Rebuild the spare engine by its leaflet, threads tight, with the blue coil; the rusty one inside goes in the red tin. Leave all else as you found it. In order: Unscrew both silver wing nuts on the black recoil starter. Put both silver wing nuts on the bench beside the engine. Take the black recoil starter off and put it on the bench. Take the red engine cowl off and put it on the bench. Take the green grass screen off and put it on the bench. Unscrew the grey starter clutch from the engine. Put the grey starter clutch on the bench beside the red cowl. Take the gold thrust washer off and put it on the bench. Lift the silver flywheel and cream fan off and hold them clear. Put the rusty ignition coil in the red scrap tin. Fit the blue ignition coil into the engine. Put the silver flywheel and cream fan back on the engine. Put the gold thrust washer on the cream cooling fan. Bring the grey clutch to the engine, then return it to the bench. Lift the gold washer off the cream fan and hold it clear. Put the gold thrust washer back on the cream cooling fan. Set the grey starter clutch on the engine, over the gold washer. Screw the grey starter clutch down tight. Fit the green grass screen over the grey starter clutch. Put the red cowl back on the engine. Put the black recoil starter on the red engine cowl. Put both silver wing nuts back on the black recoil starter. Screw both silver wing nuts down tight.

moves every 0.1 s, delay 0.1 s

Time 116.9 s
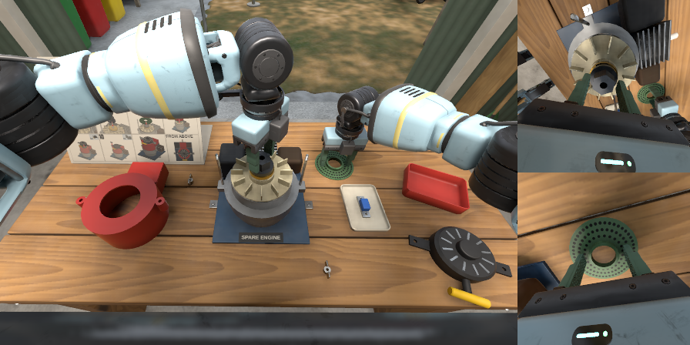C552 R558633364500600500600500498068e589558296 L501590327501600500561500580047e427540302 E500552

L500500500500553500500
L500501500500556500500e501499500
L500500500500557500500
L500500500501557500500
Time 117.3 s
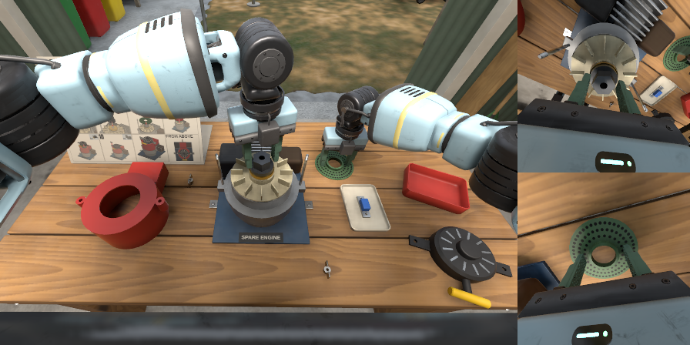C552 R558633364500600500600500498068e589558296 L501591327500600499600500509047e427540302 E500552

L500500500500557500500e501500500
L500500500500557500500
L500500500500557500500
L500501500500557500500e500499500
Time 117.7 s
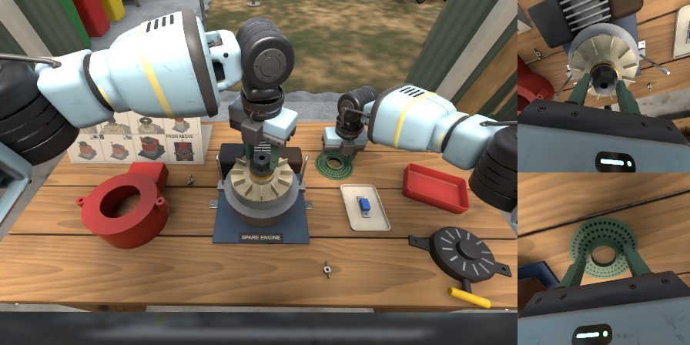C552 R558633364500600500600500498068e589558296 L501591327500600500572500430047e428541302 E500552

L500500500500557500500
L500499500500557500500
L500500500500557499500e500499500
L500500500500557499500
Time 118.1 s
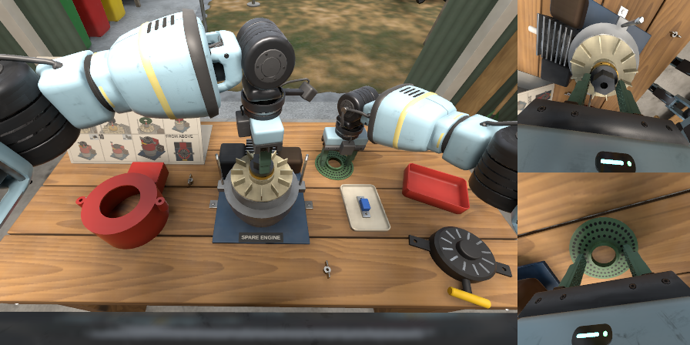C552 R558633364500600500600500498068e589558296 L501590327499600500505500400047e428540302 E500552

L500500500501557500500
L500501500501557500500
L500500500500557500500e500498500
L500500500500557500500
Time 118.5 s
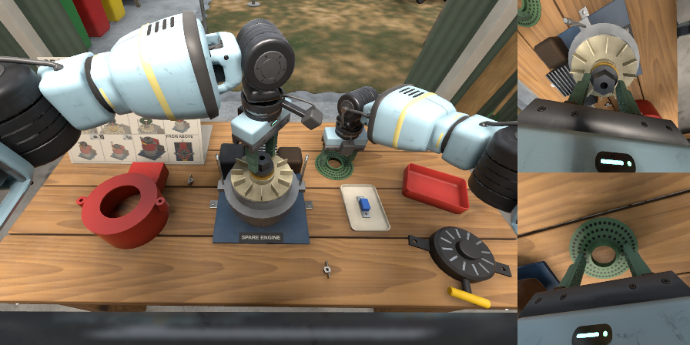C552 R558634364500600500600500498068e588558296 L501591327500600500421500439047e428540302 E500552

L500499500500557500500
L500500500500557500500e500499500
L500500500500557499500
L500500500500557499500
